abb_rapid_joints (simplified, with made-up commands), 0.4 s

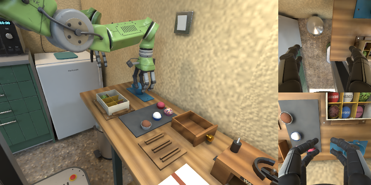R joints -12 3 41 52 43 -120 -37, 527 -93 112, -2 3 -100, 0 100 3, 31, tips 18 -24 147, 18 24 147, -18 24 147, -18 -24 147. L joints 13 -30 77 53 137 124 -146, 444 277 158, 0 -1 -100, 0 -100 1, 126, tips 18 74 147, 18 -74 147, -18 -74 147, -18 74 147. Torso joints 842. Base. Camera 161 -583 388, 51 73 -45, 83 -56 3
T_ROB_R: MoveAbsJ [-12.1,3.1,41.3,52.1,42.8,-119.9,-36.7], v10, fine, tool0;
T_ROB_R: g_MoveTo 31.2;
T_ROB_R: Set_thumb [18.0,-23.6,147.2];
T_ROB_R: Set_index [18.4,23.6,147.0];
T_ROB_R: Set_middle [-18.4,23.8,146.7];
T_ROB_R: Set_ring [-18.4,-23.6,146.9];
T_ROB_L: MoveAbsJ [12.6,-29.9,76.8,52.8,137.3,123.7,-145.6], v10, fine, tool0;
T_ROB_L: g_MoveTo 126.1;
T_ROB_L: Set_thumb [18.4,74.0,146.6];
T_ROB_L: Set_index [18.4,-74.1,146.5];
T_ROB_L: Set_middle [-18.4,-74.1,146.5];
T_ROB_L: Set_ring [-18.4,74.1,146.5];
Set_torso [841.5];
Set_base [0.0,0.0,0.0];

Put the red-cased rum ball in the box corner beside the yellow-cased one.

T_ROB_R: MoveAbsJ [-5.3,19.6,27.8,41.7,34.7,-108.0,-50.1], v300, fine, tool0;
T_ROB_R: g_MoveTo 31.0;
T_ROB_R: Set_thumb [17.9,-23.7,147.1];
T_ROB_R: Set_index [18.4,24.2,146.9];
T_ROB_R: Set_middle [-18.4,24.4,146.6];
T_ROB_R: Set_ring [-18.4,-23.7,146.8];
T_ROB_L: MoveAbsJ [12.6,-30.0,76.9,52.9,137.3,123.8,-145.6], v10, fine, tool0;
Set_base [0.1,0.0,0.0];
